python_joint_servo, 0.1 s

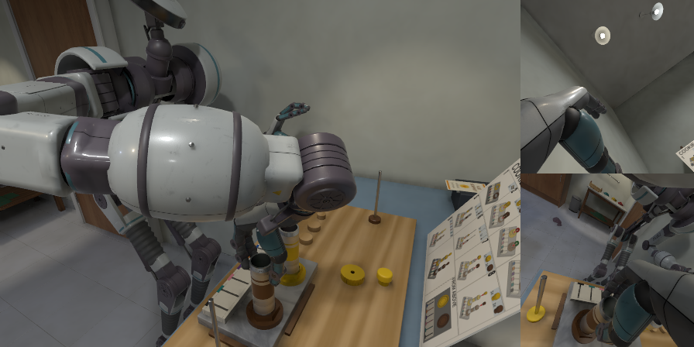R joints 123 53 -104 90 124 -100 -123, 645 -316 158, 0 1 -100, -94 35 0, 48, tips 21 24 153, 34 92 155, 9 92 154. L joints -9 13 17 141 12 21 5, 477 313 247, 100 -1 -2, -2 9 -100, 119, tips 21 14 152, 30 -130 154, 6 -130 154. Torso joints 423. Base. Camera 876 -690 543, -47 79 -40, 87 49 -5
right.servo_j([2.150, 0.920, -1.823, 1.578, 2.164, -1.739, -2.147])
right.gripper.move(0.048)
right.move_thumb(0.021, 0.024, 0.153)
right.move_index(0.034, 0.092, 0.155)
right.move_middle(0.009, 0.092, 0.154)
left.servo_j([-0.163, 0.230, 0.296, 2.457, 0.206, 0.368, 0.091])
left.gripper.move(0.119)
left.move_thumb(0.021, 0.014, 0.152)
left.move_index(0.030, -0.130, 0.154)
left.move_middle(0.006, -0.130, 0.154)
torso.move(0.423)
base.move(0.000, 0.000, 0.000)

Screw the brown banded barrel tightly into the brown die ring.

right.servo_j([2.181, 0.846, -1.859, 1.623, 2.001, -1.901, -2.499])
right.gripper.move(0.047)
right.move_index(0.034, 0.091, 0.154)
left.servo_j([-0.161, 0.232, 0.300, 2.461, 0.208, 0.366, 0.094])
left.move_thumb(0.021, 0.013, 0.152)
torso.move(0.422)
